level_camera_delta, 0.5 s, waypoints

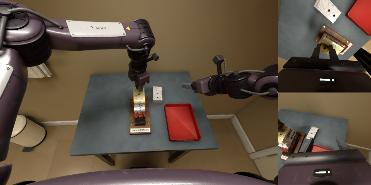R 247 430 376, -25 70 66, 93 0 36, 78. L -2 479 394, 0 100 0, 48 0 -88, 29. Base. Head -2 53. Camera 634, 0 80 60, 100 0 0

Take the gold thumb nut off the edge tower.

R500500500 L500497500500458500471 B500500500
